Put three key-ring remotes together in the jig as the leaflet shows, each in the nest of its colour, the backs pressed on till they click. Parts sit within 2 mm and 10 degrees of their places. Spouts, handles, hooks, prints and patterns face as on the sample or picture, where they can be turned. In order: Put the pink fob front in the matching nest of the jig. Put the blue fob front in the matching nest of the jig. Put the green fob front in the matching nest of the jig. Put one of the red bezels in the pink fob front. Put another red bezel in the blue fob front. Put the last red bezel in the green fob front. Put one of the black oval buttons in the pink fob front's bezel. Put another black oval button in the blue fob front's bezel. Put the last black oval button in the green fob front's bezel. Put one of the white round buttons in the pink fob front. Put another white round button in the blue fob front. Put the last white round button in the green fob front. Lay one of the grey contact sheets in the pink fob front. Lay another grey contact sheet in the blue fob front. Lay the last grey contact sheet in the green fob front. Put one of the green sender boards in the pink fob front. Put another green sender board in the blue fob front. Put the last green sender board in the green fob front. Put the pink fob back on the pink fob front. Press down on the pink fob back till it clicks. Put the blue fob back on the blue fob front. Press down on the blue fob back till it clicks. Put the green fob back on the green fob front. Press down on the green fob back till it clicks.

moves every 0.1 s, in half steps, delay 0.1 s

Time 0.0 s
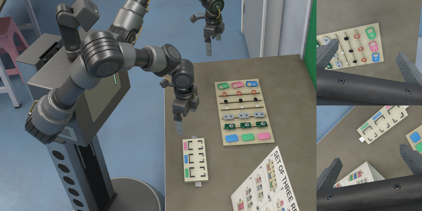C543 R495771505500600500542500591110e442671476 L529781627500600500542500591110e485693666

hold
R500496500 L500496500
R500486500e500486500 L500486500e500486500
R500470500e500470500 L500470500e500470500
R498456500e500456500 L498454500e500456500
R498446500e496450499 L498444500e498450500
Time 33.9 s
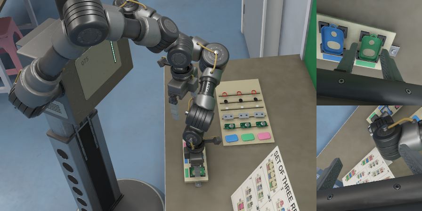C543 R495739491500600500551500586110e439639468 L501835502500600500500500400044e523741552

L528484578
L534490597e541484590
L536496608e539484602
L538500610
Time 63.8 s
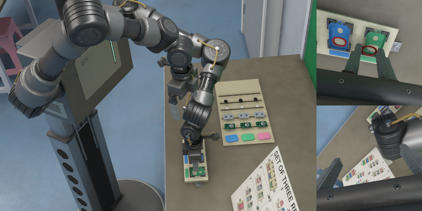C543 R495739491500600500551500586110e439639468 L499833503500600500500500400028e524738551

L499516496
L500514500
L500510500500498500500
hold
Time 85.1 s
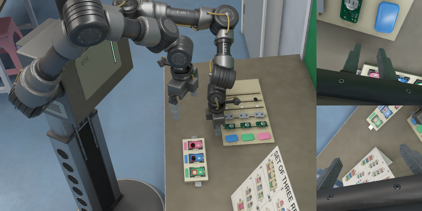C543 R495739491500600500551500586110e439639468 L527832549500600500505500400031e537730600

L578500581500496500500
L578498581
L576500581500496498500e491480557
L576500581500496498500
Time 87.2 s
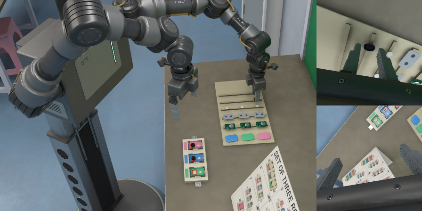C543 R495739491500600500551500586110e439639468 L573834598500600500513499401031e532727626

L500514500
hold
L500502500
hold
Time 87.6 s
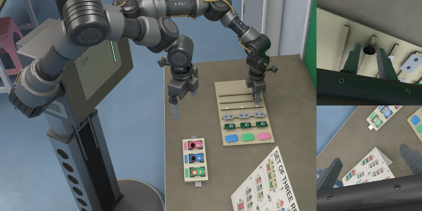C543 R495740491500600500551500586110e439639468 L573837598500600500513500401031e533728624

L500500500500500500490
hold
hold
hold
L498500500500500500497
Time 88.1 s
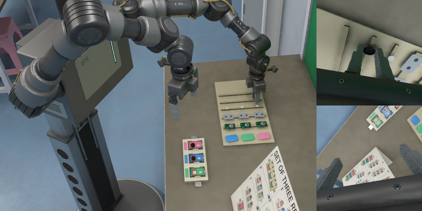C543 R495739491500600500551500586110e439639468 L573837598500600500513499401022e533729624

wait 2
L500500500500500500496
L500500500500500500508
L500498500
L500494498
L498488498
L493480491
L482476480e503480504
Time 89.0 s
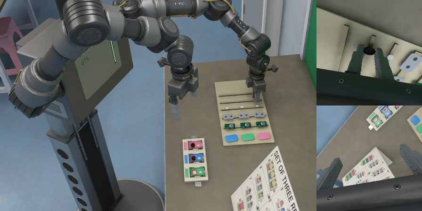C543 R495739491500600500551500586110e439639468 L573836597500600499513499401022e533728625

L467476457502502500500e502478500
L453482439e505486491
L442490422500504500500e506496483
L433496413e510502471
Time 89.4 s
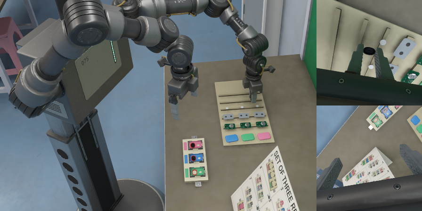C543 R495739491500600500551500586110e439639468 L567832590501600500512500401022e533724625

L429500408500504502500
L429500408500504502500
L429500410
L429500408500504500500
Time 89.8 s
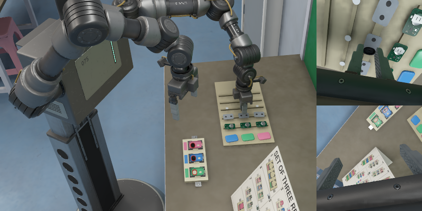C543 R495739491500600500551500586110e439639468 L554832573500600500509500400022e535725618

L429498408500504500500
L429500408500504500500
L429500410e506512422
L431500410500504502500e503512416
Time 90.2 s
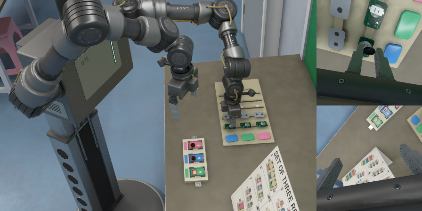C543 R495739491500600500551500586110e439639468 L540832555500600500507500400022e537729606

L431498408e499510411
L429500408500504500500
L427500408500504498500
L429500410500504500500
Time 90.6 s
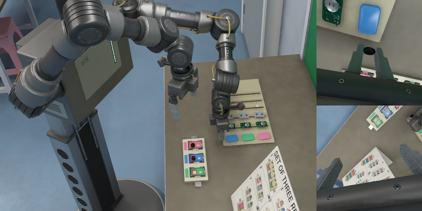C543 R495739491500600500551500586110e439639468 L526832537500600500505500400022e537731588

L431500410500504500500
L431500410
L433500413500504500500
L434500415
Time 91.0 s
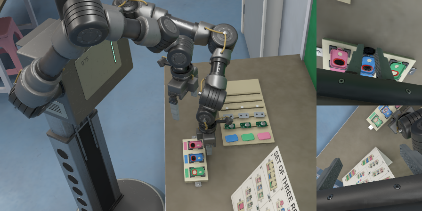C543 R495739491500600500551500586110e439639468 L512832519500600501502501400022e532735569

L443502428e466506423
L453504441498502500500e468504435
L467510457
L479514473500502500500
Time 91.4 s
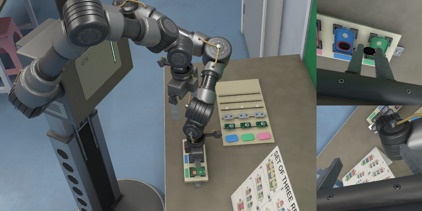C543 R495739490500600500551500586110e439639468 L501832505500600500501500400022e525737553

L489516489
L498516498
L500514500
L500510500
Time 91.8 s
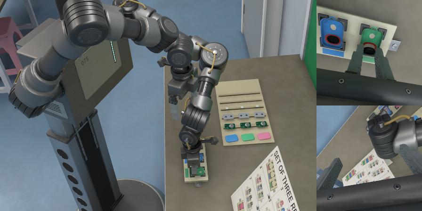C543 R495740491500600500551500586110e439639468 L498835501500600500500500400022e522739549

hold
hold
L500500500
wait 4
L500500502
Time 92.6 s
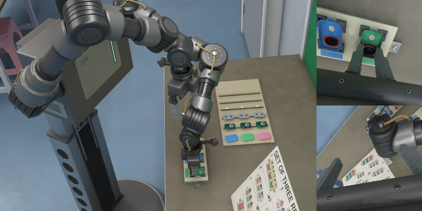C543 R495739491500600500551500586110e439639468 L498837501500600500500500400022e522740549

hold
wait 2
L500500500500500500510
L500500500500500500506
hold
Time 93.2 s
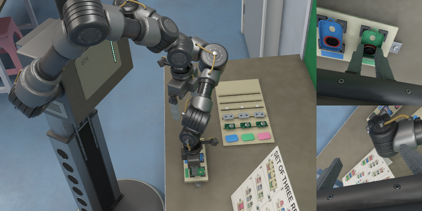C543 R495739491500600500551500586110e439639468 L498837501500600500500500400022e522740549

hold
hold
hold
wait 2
L500494500
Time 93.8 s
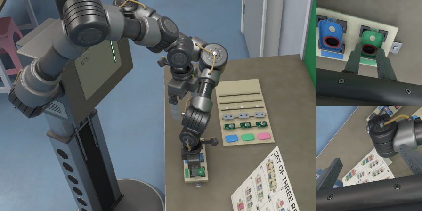C543 R495739491500600500551500586110e439639468 L498837501500600500500500400028e522740549

L500488502
L505482509
L511480522500500500492
L522480545
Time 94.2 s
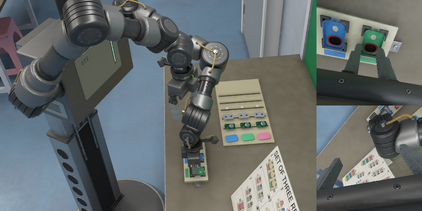C543 R495739491500600500551500586110e439639468 L499834502500600500500500400028e523739550

L532484567
L541492586
L546498595
L548500597
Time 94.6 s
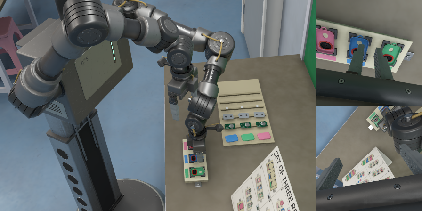C543 R495739491500600500551500586110e439639468 L505832516500600500500500400020e529736562

L546500597e529484601
L546500599500500500500e525482604
L548500599
L548500599
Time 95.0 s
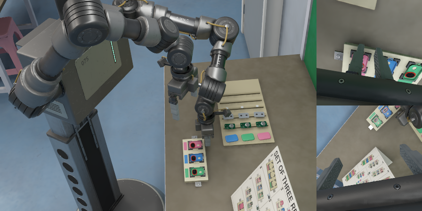C543 R495740491500600500551500586110e439639468 L514832535500600500500500400020e535734582

L546500599
L546500599
L548500599
L548500599e489478599
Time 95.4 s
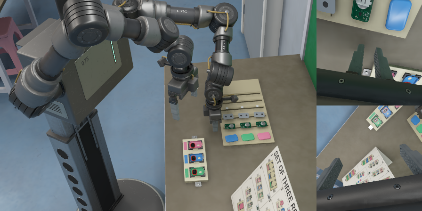C543 R495739491500600500551500586110e439639468 L524832555500600500500500400020e537731603

L546500597e486474593
L546500595
L545500591
L538502580
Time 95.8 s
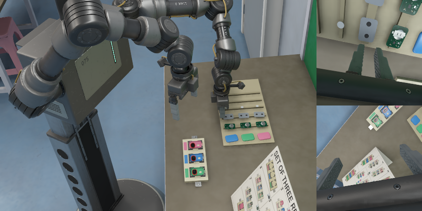C543 R495739491500600500551500586110e439639468 L533832574500600500500500400020e534727622

L530502566
L520504545
L513504528
L506504513
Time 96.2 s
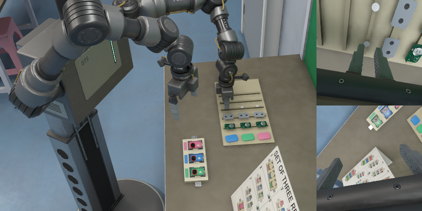C543 R495739491500600500551500586110e439639468 L539832586500600500500500400020e530725633

L503504504
hold
hold
hold
L498506500
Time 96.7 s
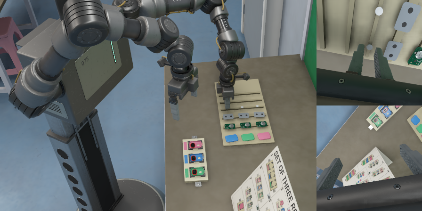C543 R495739491500600500551500586110e439639468 L539833587500600500500500400020e529725634

L498512500
L500518500
L500518500
L500514500
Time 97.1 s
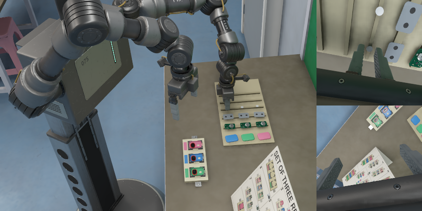C543 R495739491500600500551500586110e439639468 L539836587500600500500500400020e529727633

L500508500
hold
hold
hold
L498500500500500500490
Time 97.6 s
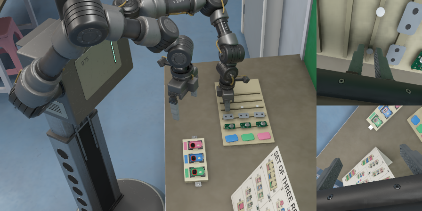C543 R495739491500600500551500586110e439639468 L539837587500600500500500400020e529728633

hold
L500500500
hold
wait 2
L500494498
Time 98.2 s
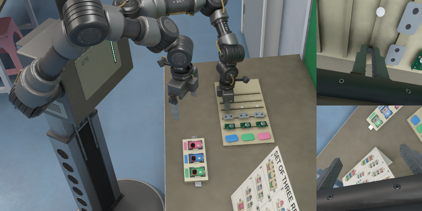C543 R495739491500600500551500586110e439639468 L539837587500600500500500400012e529728633

L498488498
L493480491
L484476480
L471476458
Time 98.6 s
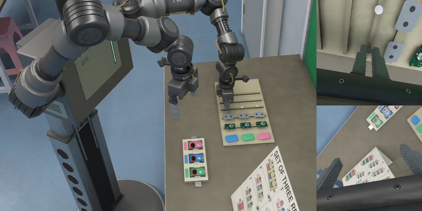C543 R495739491500600500551500586110e439639468 L538835586500600500500500400012e529727633

L457482440e518500454
L448490423e522508436
L442496416e522516424
L439500411e521520416
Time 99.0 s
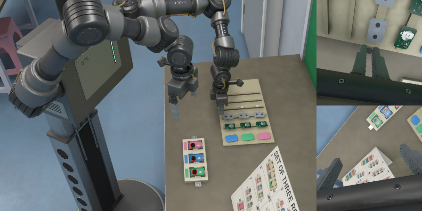C543 R495739491500600500551500586110e439639468 L530832574500600500500500400012e532727626

L437500411e518520408
L437500413e513522403
L437498413e509520400
L438500415e503520400
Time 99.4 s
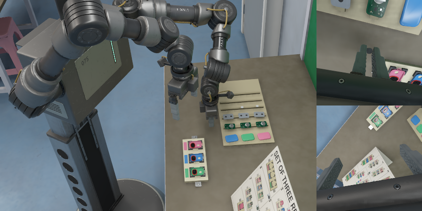C543 R495739491500600500551500586110e439639468 L518832556500600500500500400012e536731608

L442500418e499518401
L451502429e493516412
L459506442
L471510458
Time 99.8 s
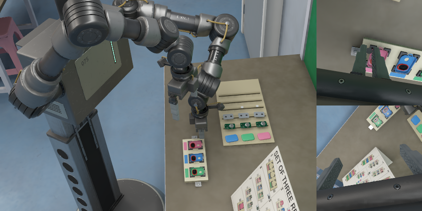C543 R495739490500600500551500586110e439639468 L507832541500600500500500400012e536735589

L481514473
L491516489
L496516497
L500514500
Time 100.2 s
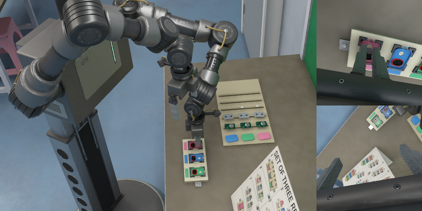C543 R495739491500600500551500586110e439639468 L504835536500600500500500400012e534738581

L500510500
hold
hold
L500500500
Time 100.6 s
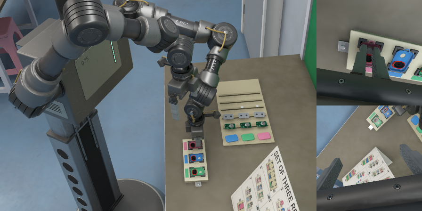C543 R495739491500600500551500586110e439639468 L504837536500600500500500400012e534739581

hold
hold
L500500500500500500506
hold
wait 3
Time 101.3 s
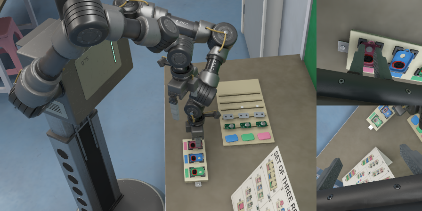C543 R495739491500600500551500586110e439639468 L504837536500600500500500400018e534739581

hold
L500494500
L502488502
L507482507
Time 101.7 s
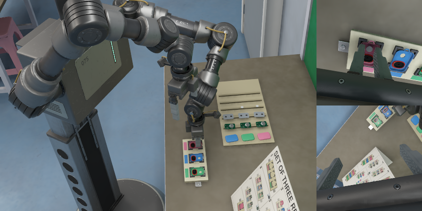C543 R495739491500600500551500586110e439639468 L504836536500600500500500400018e534739581

L516480516500500500503
L536480535
L554484551
L566492565
